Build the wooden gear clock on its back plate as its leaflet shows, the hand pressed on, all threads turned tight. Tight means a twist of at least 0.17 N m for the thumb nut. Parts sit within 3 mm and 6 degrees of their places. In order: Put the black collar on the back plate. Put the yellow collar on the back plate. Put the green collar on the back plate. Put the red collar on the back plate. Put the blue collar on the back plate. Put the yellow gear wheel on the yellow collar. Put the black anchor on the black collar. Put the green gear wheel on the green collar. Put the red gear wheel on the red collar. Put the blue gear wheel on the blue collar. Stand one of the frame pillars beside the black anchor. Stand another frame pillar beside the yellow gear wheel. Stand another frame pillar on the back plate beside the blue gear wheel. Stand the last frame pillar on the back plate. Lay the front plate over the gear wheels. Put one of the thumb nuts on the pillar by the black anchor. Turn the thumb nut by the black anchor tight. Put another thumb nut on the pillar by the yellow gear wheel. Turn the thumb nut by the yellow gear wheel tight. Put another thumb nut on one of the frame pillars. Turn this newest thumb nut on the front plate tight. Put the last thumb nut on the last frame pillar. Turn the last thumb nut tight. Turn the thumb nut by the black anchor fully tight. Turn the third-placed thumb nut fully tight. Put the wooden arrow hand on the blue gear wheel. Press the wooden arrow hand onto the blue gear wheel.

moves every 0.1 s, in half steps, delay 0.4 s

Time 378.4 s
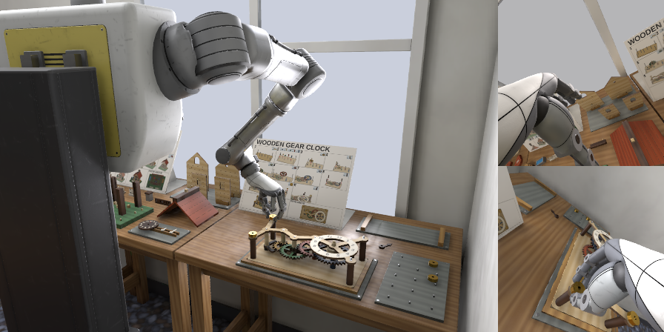C517 R514630533505600497582494443015t516535634i526566635m506566636r490544565e531517506 L426561593500600500467500406104t509510633i525388635m506387635r489387631e331493550

R503500497500526500500t503536483r499501498
R503500497500534500500t503536483r499502499
R503500497500534500500t503536483i498484494
R500500496500522500500t503536483
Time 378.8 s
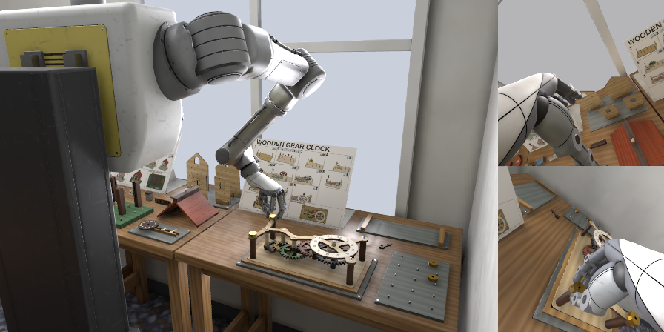C517 R515630533505600497580494441015t516535634i525566635m505566636r490545561e531517507 L426561593500600500467500406104t509510633i525388635m506387635r489387631e331493550

Rt503535484i498489496m501477488
Rt502534484i498492497
Rt502534484
R497500493498502501500t502535484
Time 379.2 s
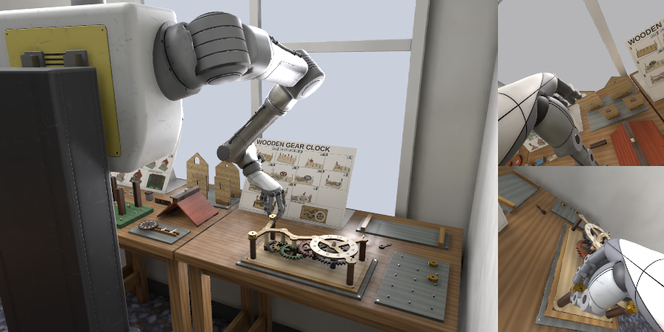C517 R515630533505600496567494426012t516536633i525561633m505568636r489547560e531518506 L427561593500600500467500406104t509510633i525388635m506387635r489387631e331493550

R497500493498512501500t503534484
R497500493500524500500t503535484m493476488
R496500491501532502500t503535484i499493497m493476487
R494500492501530502500t503535484m493475487
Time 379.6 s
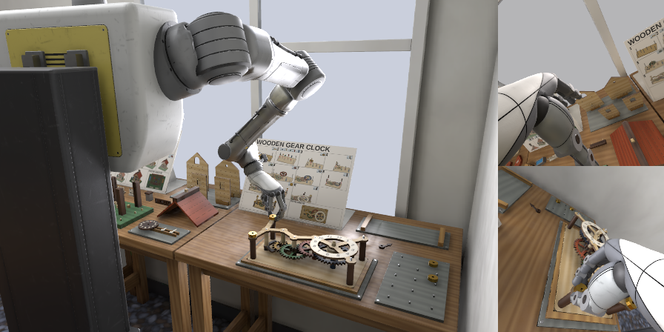C517 R515630533505600496566494425012t516536633i525561633m513568636r489547560e531518506 L427561593500600500467500406104t509510633i525388635m506387635r489387631e331493550

R494500492500520500500t503535484i499494498
Rt504534484i498493497m500478490
Rt503529485
Rt503529485
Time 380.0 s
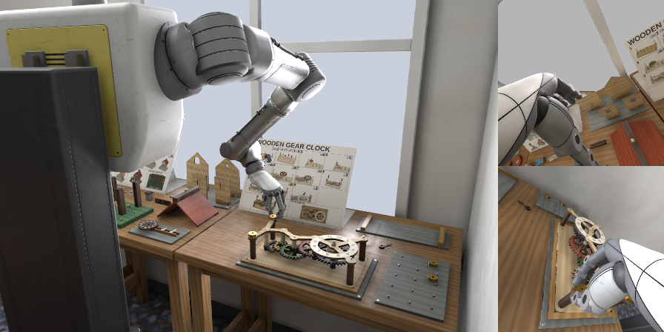C517 R516630533504600496553494415011t516537633i525560633m508569636r489547560e532520505 L427561593500600500467500406104t509510633i525388635m506387635r489387631e331493550

R488502488499500503500t502522490i500498499m500483493
R488502488t500507498i500501501m499493498
Rt500499500i501502501m498499500
Rt500499500i500503501m498499499
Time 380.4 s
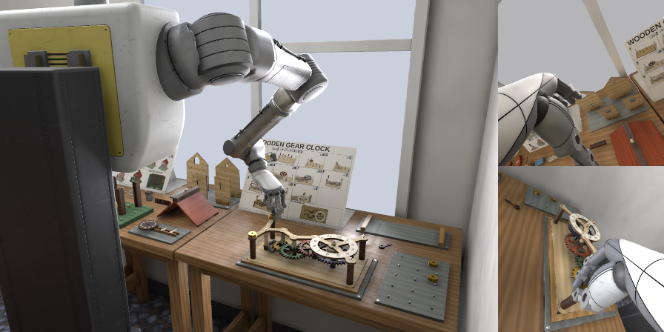C517 R516630534505600496548494412001t518543632i523552629m507570636r489547560e532520505 L427561593500600500467500406104t509510633i525388635m506387635r489387631e331493550

Rt500499500i500503501m499500500
Rt500499500i500503501
Rt500498500i500505501m499502500
Rt499492501i501513503m500505499r500499503
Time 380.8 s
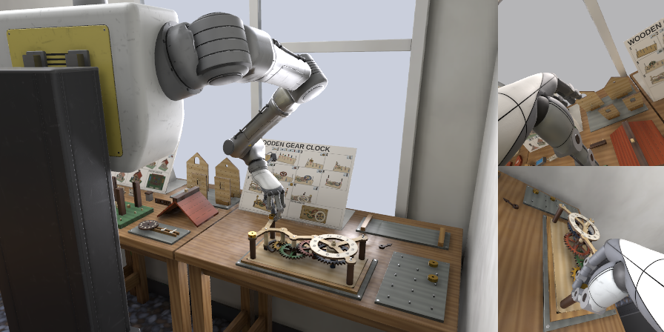C517 R516630534504600495547494412004t517541632i523553630m506571637r489547560e532520505 L427561593500600500467500406104t509510633i525388635m506387635r489387631e331493550

Rt498489501i502519504m501505498r501497507
Rt498488501i503521504
Rt499493501i502516503m501500499r500498507
Rt500498501i501502501m501497500r500499505
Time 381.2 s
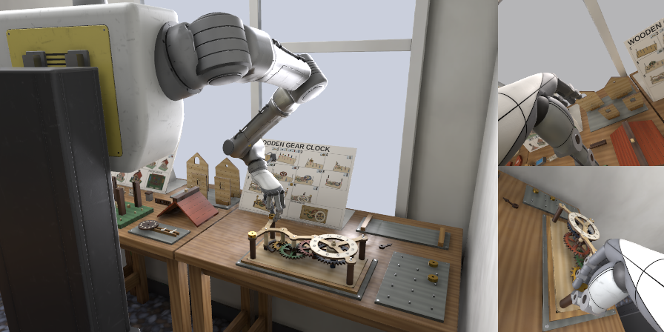C517 R516630534504600495548494412013t516537632i523558631m505573636r489547561e532520505 L427561593500600500467500406104t509510633i525388635m506387635r489387631e331493550

Rt500502500i500496500
Rt500502500
Rr500500501
R500496496506500504500i500499500
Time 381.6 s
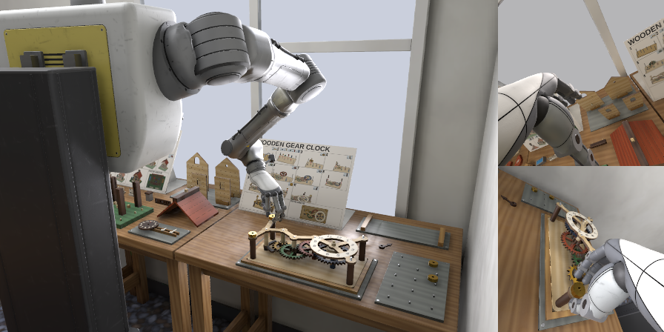C517 R514630532504600495548494412035t515526634i526579636m506575635r489543569e532521505 L426561593500600500467500406104t509510633i525388635m506387635r489387631e331493550

R500494494511500506500
hold
hold
hold
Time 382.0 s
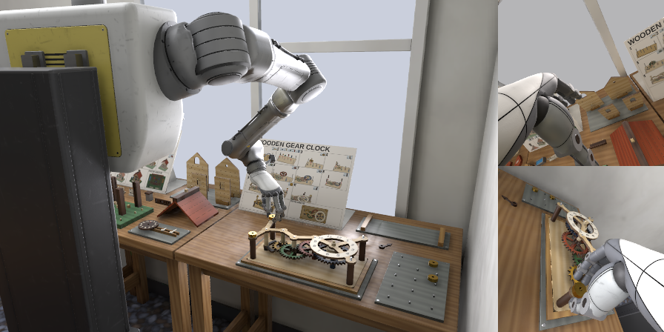C517 R515630533503600496548495412030t515528634i526574635m507574635r489543571e533520505 L426561593500600500467500406104t509510633i525388635m506387635r489387631e331493550

hold
Rm500498500
R501500497503502501500t500501500i500499500m500499500
R499500498503506501500t501504500i500495500
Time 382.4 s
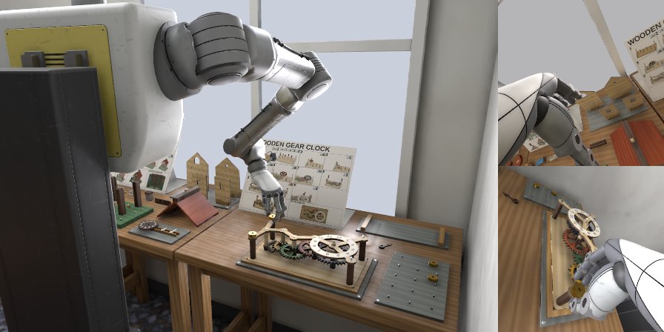C517 R515630532501600500548499412030t515528634i526573635m507574635r489543571e535519504 L426561593500600500467500406104t509510633i525388635m506387635r489387631e331493550

R497498499500510500500
R497498499500508500500t501504500i500495500
R497498499500504500500t500499500i499500500m499498499
Rt500504499i499499499m499495498r500500499
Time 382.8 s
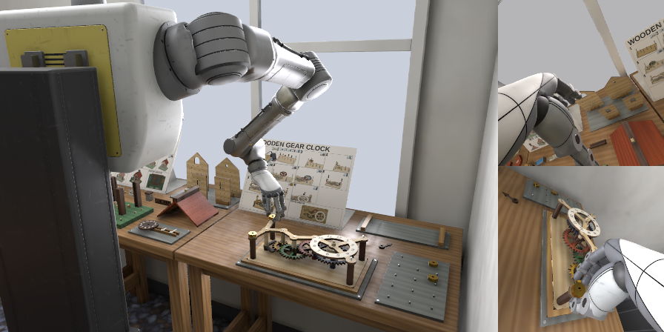C517 R515630533500600501547500412028t515529634i526572635m507574636r489543571e535519503 L426561593500600500467500406104t509510633i525388635m506387635r489387631e331493550

Rt501510497i499496498m499491497r500500497
Rt501518495i499492498m499488496
Rt501516495i499493498m499488496r500500497
Rt502520493i499492498m499485495r500500497
R497498497497502499500t504533485i498485494m498478491r500500497
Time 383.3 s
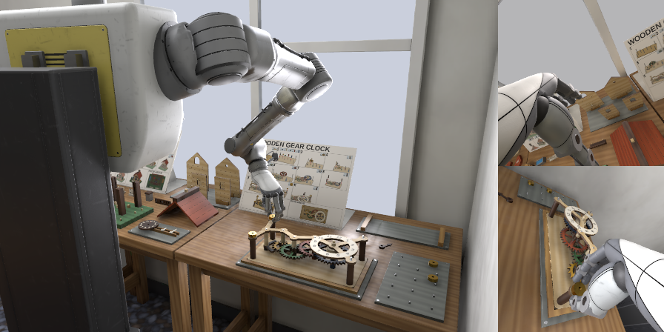C517 R515630533501600500544500410022t516533633i525567634m507576636r489543570e535519503 L427561593500600500467500406104t509510633i525388635m506387635r489387631e331493550

R497498497495502498500t505539480i497482493m498475489r500500497
R497500497492500497500t505540479i497482492m498474488r500501497
R495500498493500499500t505540480m498473488r500501497
R496498495496502500500t505539480i498482493r500501497
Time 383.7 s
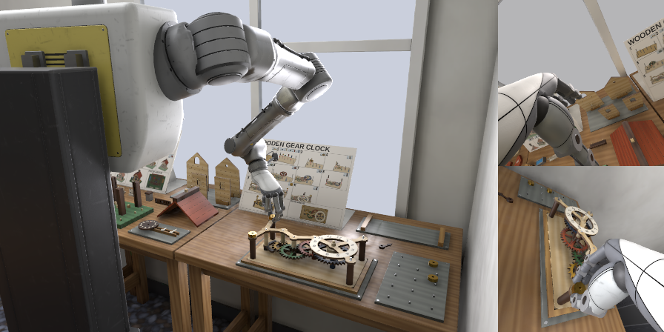C517 R515630533501600500544500410019t516535633i525565634m508575636r489543567e535520504 L427561593500600500467500406104t509510633i525388635m506387635r489387631e331493550

Rt505539480
Rt504539480r500501498
Rt504539480i497484493
Rt503530486i498489495m500480491
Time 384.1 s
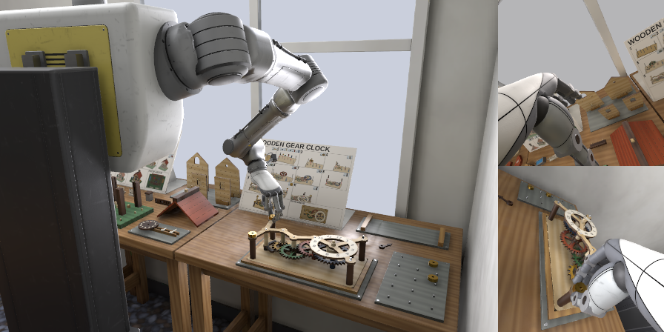C517 R515630533503600495544494410016t516537633i525564634m507575636r489544563e532521505 L427561593500600500467500406104t509510633i525388635m506387635r489387631e331493550

Rt501511497i499496499m500493498
Rt500499500i501500500m500501500r500499501
Ri499500500
R495500493i500500499m499502500
R496500495t500500499i499500500
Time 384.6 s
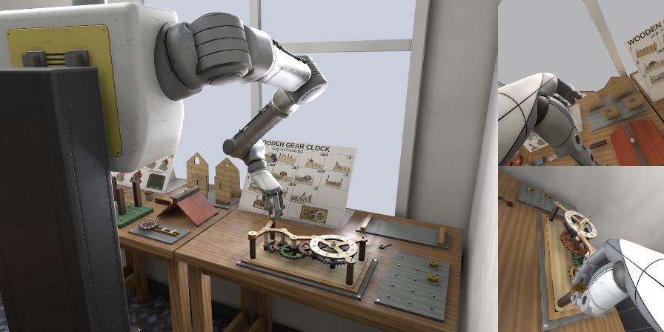C517 R515630533503600495544494410016t516536633i526563634m506574636r489545561e532521505 L427561593500600500467500406104t509510633i525388635m507387635r489387631e331493550

Rt500499500i500502500m499503500
R497498497500500500500t500498500i500503500m499503500
Rm500503499
R499496498m500502499
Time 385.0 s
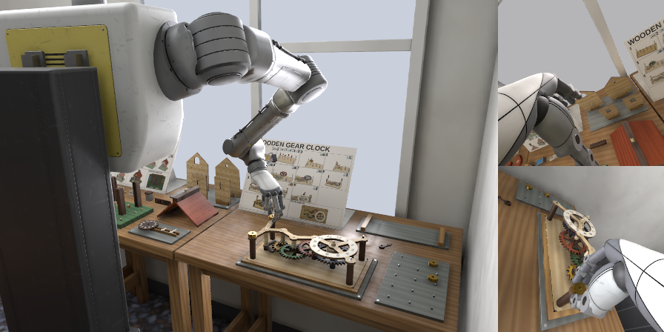C517 R515630533503600495543494410022t516533633i526565634m506577637r489544562e532521505 L426561593500600500467500406104t509510633i525388635m506387635r489387631e331493550

R501494497500504500500i499500499
R503492497505520502500m500499500e507490497
R502494495512542504500i499499499m500497500e524492486
R503496497512574502500
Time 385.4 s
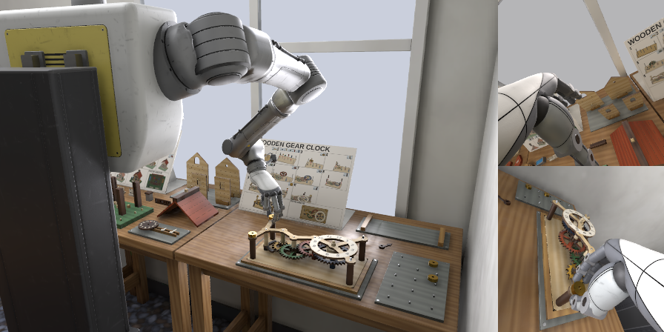C517 R514630533503600495543494410027t516532633i526569634m505580636r489544562e532521505 L426561593500600500467500406104t509510633i525388635m506387635r489387631e331493550

R502498495505600502500i500498500m500497501e537518469
R501498497501614502500m500497501
R502498499501618502500i500498500e548512458
R503498497501618502500t499497501i500505501m501496498r500499510e555506451
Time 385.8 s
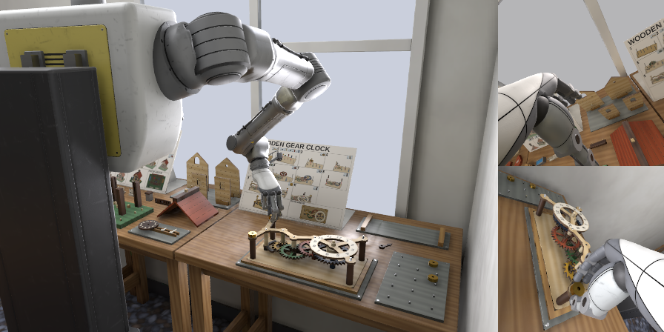C517 R514629533502600500516500401026t515531633i525569634m505578636r489544562e537520502 L426561593500600500467500406104t509510633i525388635m506387635r489387631e331493550

R501498497501618502500i500506501e560496442
R500498496501618502500i500505502m501498499r500500507e560490440
R501498497501616502500i500502501r500500502
R503500497501600502500e547480446
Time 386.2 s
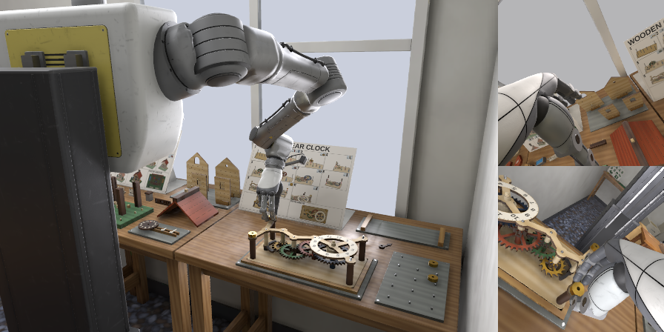C517 R515629533501600500431501427026t515530634i525571634m506574636r489543566e547521494 L427561593500600500467500406104t509510633i525388635m506387635r489387631e331493550

R502504495502580504500i500499500
R500502496503546501500
R498502496501518502500i500499500
R497498499
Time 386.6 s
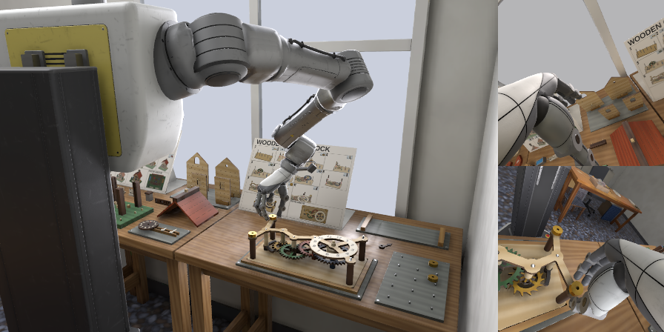C517 R515629533501600499400501494029t515528634i525574636m506573635r489543571e559517482 L427561593500600500467500406104t509510633i525388635m506387635r489387631e331493550

hold
hold
hold
hold
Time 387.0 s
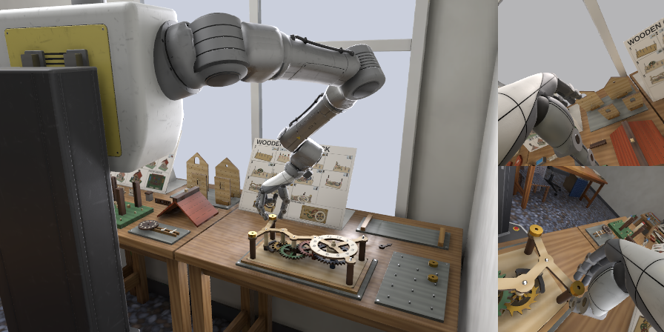C517 R515630533499600499400500508028t515528634i526573636m506573635r489543571e561516479 L427561593500600500467500406104t509510633i525388635m506387635r489387631e331493550

R497498497
hold
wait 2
R499498498501498497500t501503500i500495500m500496500
R499500498503496497500t501505500i500494500m500495500
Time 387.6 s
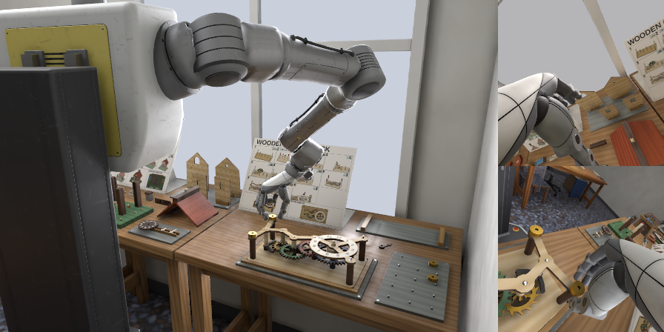C517 R515630532499600499400500508028t515528634i526573636m506573635r489543571e561516478 L427561593500600500467500406104t509510633i525388635m506387635r489387631e331493550

Ri500494500m500495500
Rt501504500i500494500m500495500
Rt500499500i500499500m500495500
R499498498t500501500i500497499m500499500
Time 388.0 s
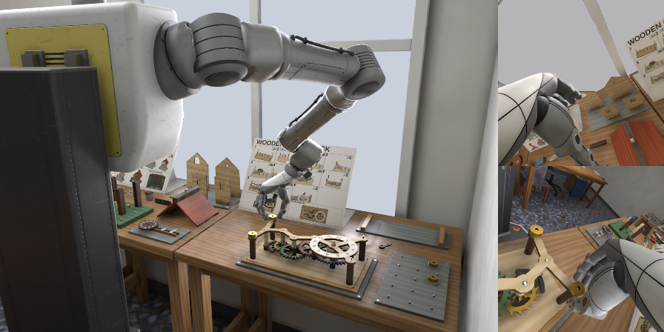C517 R515630533501600500400501506023t515531634i526569636m506570636r489543571e561515479 L427561593500600500467500406104t509510633i525388635m506387635r489387631e331493550

Rt501508498i499494498m500497498r500500499
Rt502516495i499491497m500494496r500500497
Rt502518494i498490497m500492496
R499498498500500504500t502525491i497486495m500489495r500500497
R500498496500500506500t502525491i497485495m499488495r500500497
R500498496501500508500t503526491r500500497
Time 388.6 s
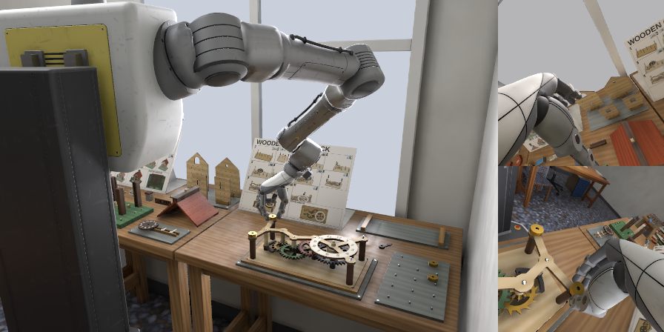C517 R514630533501600500400501506018t516532634i526567636m507567635r489543571e561515479 L427561593500600500467500406104t509510633i525388635m506387635r489387631e331493550

R501498497501500508500t503530488i497483494m499486494r500500497
Rt504533486i497482493m500485493r500501497
Rt504534485i497480492r500501497
Rt504534485r500501497
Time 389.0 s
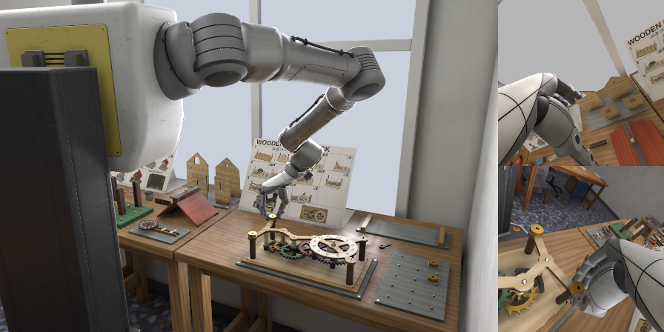C517 R515630533498600500400498506016t516534634i526566636m506566635r489543567e562518477 L427561593500600500467500406104t509510633i525388635m506387635r489387631e331493550

Rt504533485m499484492r500501498
R498498494500502500500t504533485r500501498
R497498493500512500500t504533485r500501499
R497498493500524500500t504533485m499485493r500502499
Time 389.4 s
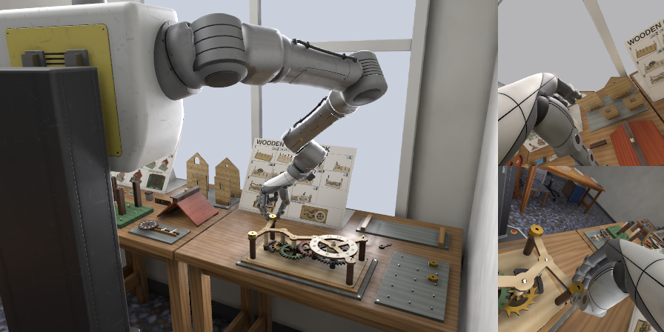C517 R515630533495600501400495506014t516535634i528566636m507565635r489544562e562519476 L427561593500600500467500406104t509510633i525388635m506387635r489387631e331493550

R497498493500532500500t504533485i494480492m499486493e508488492
R496498491501530502500t504533486e507488495
R497498493501520502500t504533485
Rt504533485
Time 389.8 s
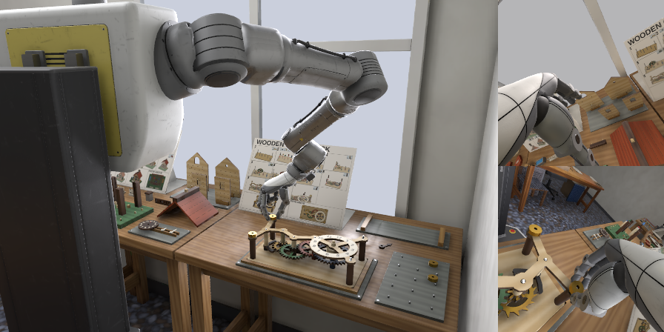C517 R515630533495600501401495514013t516535633i528566636m507564634r489546561e563518475 L427561593500600500467500406104t509510633i525388635m507387635r489387631e331493550

Rt504533485
Rt504533485
R496498495500502500500t504533485
R496498495500512500500t504533485
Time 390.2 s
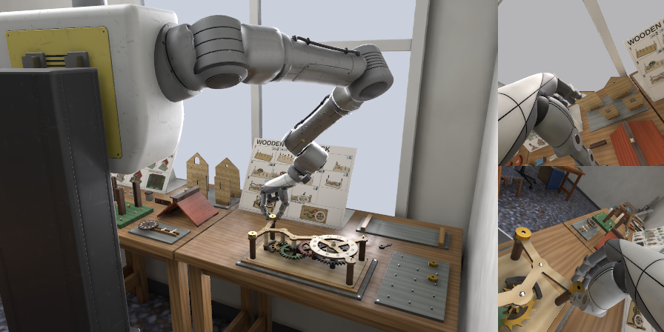C517 R515630533495600502404494528013t516535633i527565636m507565635r489547560e564515474 L427561593500600500467500406104t509510633i525388635m507387635r489387631e331493550

R496498495500524500500t504533485
R496498495500532500500t504533485
R496498495500530500500t504533485
R497498497500520500500t504533485i496482492
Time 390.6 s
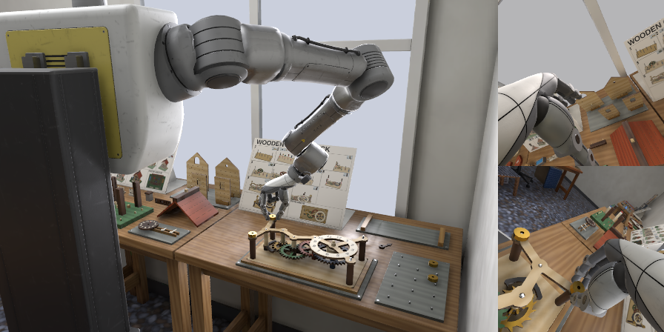C517 R515630532495600502406494533013t516535633i527565636m507565635r489547560e565515474 L427561593500600500467500406104t509510633i525388635m506387635r489387631e331493550

Rt504533485
Rt504533485i495483493
Rt504533485
R497498497500504500500t504533485i495484493
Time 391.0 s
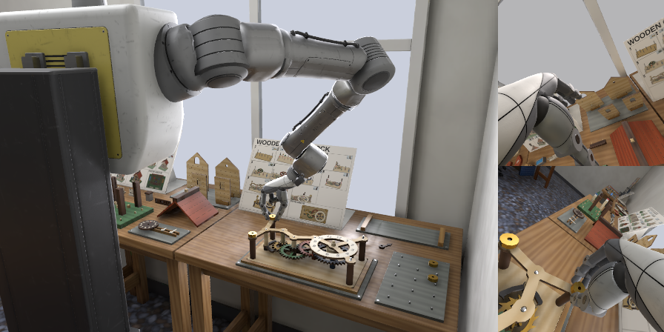C517 R515630532495600503413494548013t516535633i527563635m507566635r489547560e564511475 L427561593500600500467500406104t509510633i525388635m506387635r489387631e331493550

R497498499500514500500t505533485
R497498499500526500500t505533485
R497498499500532500500t505534485
R497498499500532500500t505534485m498483492
R497498499500522500500t505534485
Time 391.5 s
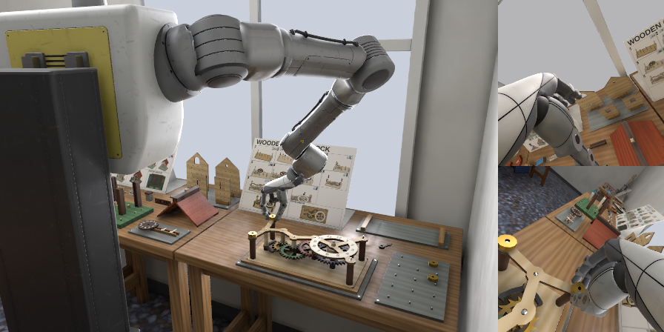C517 R514630532495600503413494550013t516535634i526564635m507566635r489547560e564510476 L427561593500600500467500406104t509510633i525388635m506387635r489387631e331493550

Rt505534485i496485494
Rt504533485i497488495
Rt504533485m501482491
R502500504499502498500t504533485
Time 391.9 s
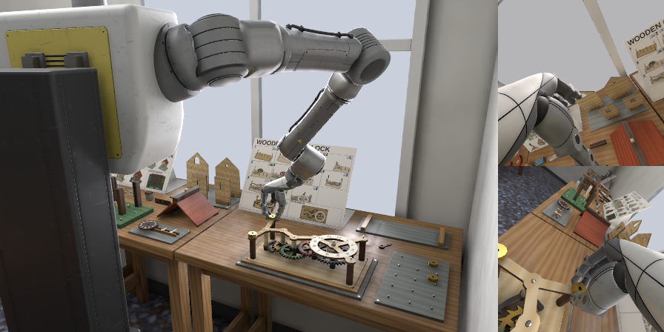C517 R514630532496600504426494567012t516536633i526561634m505567635r489547560e561505480 L427561593500600500467500406104t509510633i525388635m507387635r489387631e331493550

R502500504499512498500t504533485
R502498504500524500500t504533485
R502498504502530499500t504533485
R502498504502530499500t504533485
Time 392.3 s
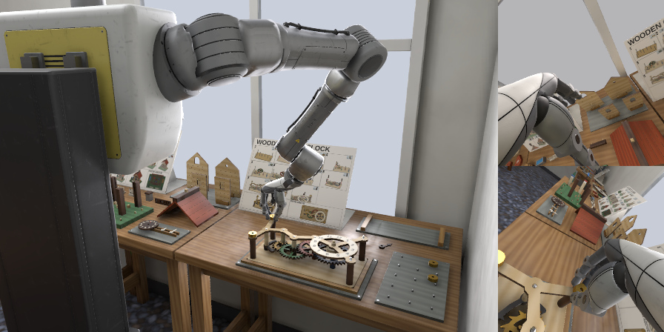C517 R514630532496600504427495568012t516536633i526560634m506567635r489547560e561504481 L427561593500600500467500406104t509510633i525388635m506387635r489387631e331493550

R503498503500520500500t504532485m498480491e492496512
Rt504532485i497491496
Rt504532485
Rt503531486m500479490
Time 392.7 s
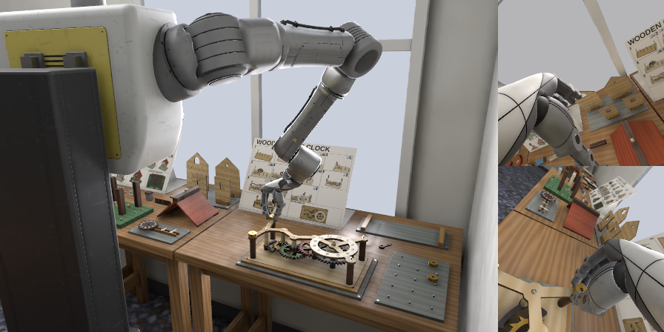C517 R514630532497600504440494580011t516536633i526559634m507568635r489547560e558502485 L426561593500600500467500406104t509510633i525388635m507387635r489387631e331493550

Rt503531486
Rt503531486
Rt503529487i499492496
Rt501515495i499496498m499490496
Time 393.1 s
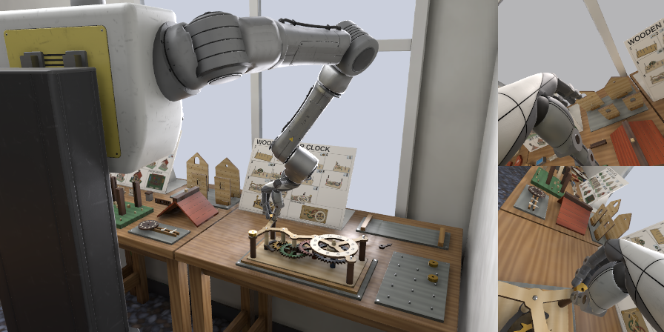C517 R514630532496600504443495582010t516537633i525559634m505568635r489547560e558502485 L426561593500600500467500406104t509510633i525388635m507387635r489387631e331493550

Rt500500499i499500500m499500500
Rt500499500i499501500
Rm500501500
Rt500499500i500501500
Ri500502500m501501500
Rt499495500i500507501m500505500r500499501
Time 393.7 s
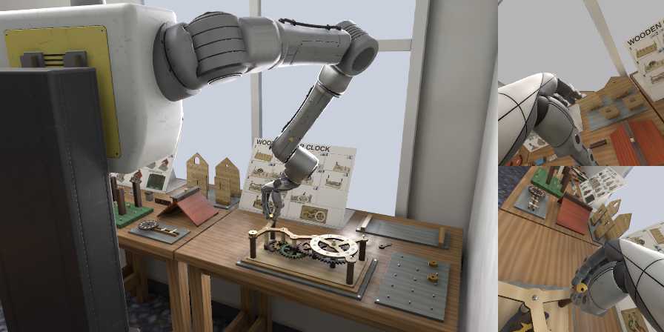C517 R514630532496600504443495582013t516535633i525560634m507570636r489547560e558502485 L426561593500600500467500406104t509510633i525388635m506387635r489387631e331493550

Rt499493500i500512501m500506499r500498505
R503498503t499495501i500513501m500504500r500497507
Ri500508501m500500499r500497507
R498498496498490496500i500502500m500497500r500499506
R497494499492476492500i500498500r500500504
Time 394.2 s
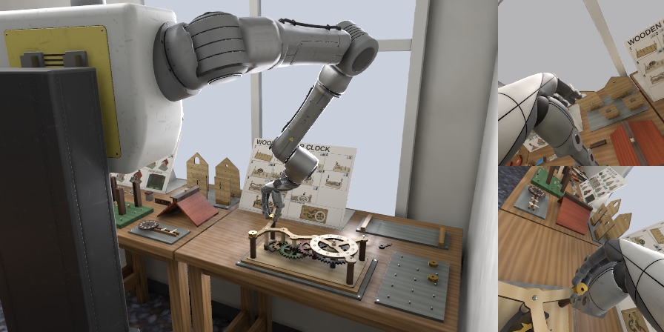C517 R514630532497600504443495582024t515530633i525567635m507575635r489546562e558502485 L427561593500600500467500406104t509510633i525388635m506387635r489387631e331493550

R494494502492446492500
R494496502496414495500
R503500497499394498500r500500501e546590433
R512500497499388498500
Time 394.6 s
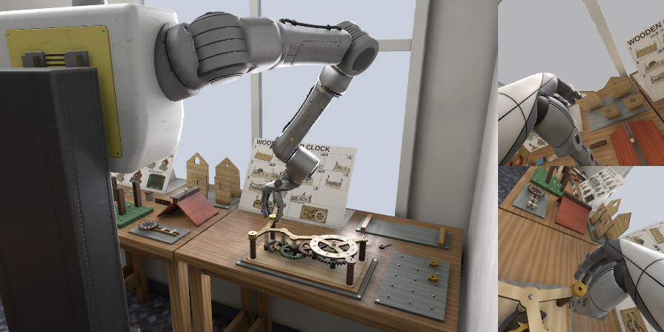C517 R514630532499600502437498578029t515528634i525574635m507574635r489543570e556500487 L427561593500600500467500406104t509510633i525388635m506387635r489387631e331493550

R509498496500416500500t500502500
R502498499501458502500
hold
R497498497
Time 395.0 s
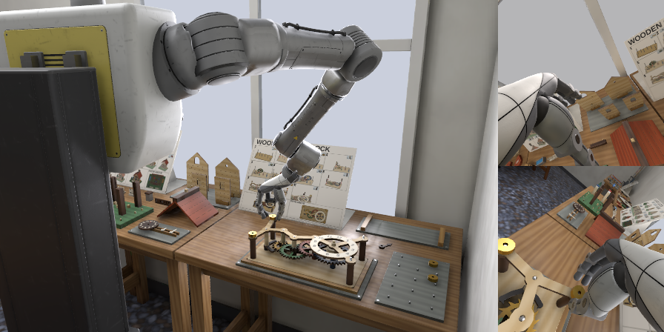C517 R514630533501600500405501531030t515527634i525573635m507573635r489544571e562512479 L426561593500600500467500406104t509510633i525388635m506387635r489387631e331493550

Ri500501500
Rt501504500i500497500m500497500
R500498500498500501500t501505500i500496500m500495500
hold
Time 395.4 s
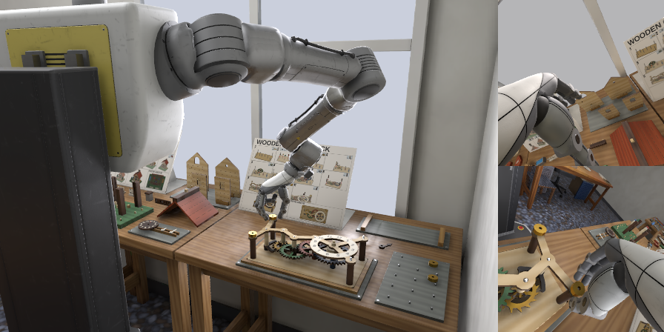C517 R515630533501600500400501502028t515529634i525573635m507573635r489544571e561517478 L427561593500600500467500406104t509510633i525388635m506387635r489387631e331493550

Rt500499500i500496500m500495500
R499500498502500504500t500499500i500496500m500495500
R499500498502500510500i500496500m500495500
R503500497500500511500i500496500m500498500
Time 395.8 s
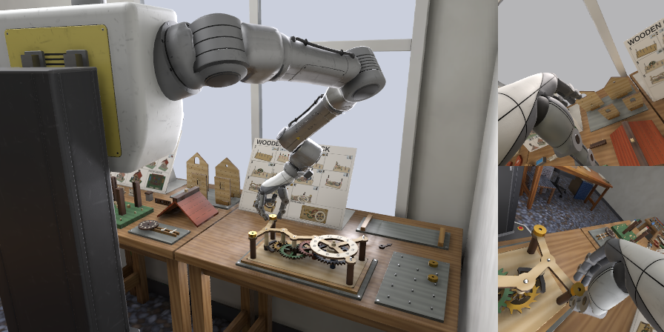C517 R515630532500600500400500503022t515531634i525570635m507570635r489544571e561517478 L427561593500600500467500406104t509510633i525388635m506387635r489387631e331493550

Ri500495500m500501500
Rt501505499i500499500m500498499
Rt501511497i499496498m499494497r500500498
Rt502517496i498493497m499491497r500500497
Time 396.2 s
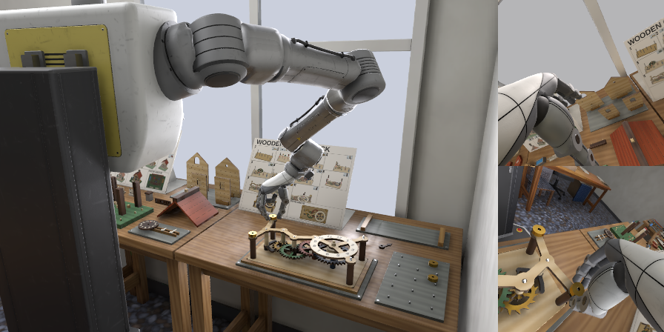C517 R514630533496600500400496503020t515530635i525566635m507565636r489544571e562520476 L426561593500600500467500406104t509510633i525388635m506387635r489387631e331493550

Rt503526491i498487495m499486494r500500497
R499498498t503532487i497483493m499483492r500500497
Rt504535485i497482493m499482491r500500497
Rt504538482i497480491m499480489r500500497
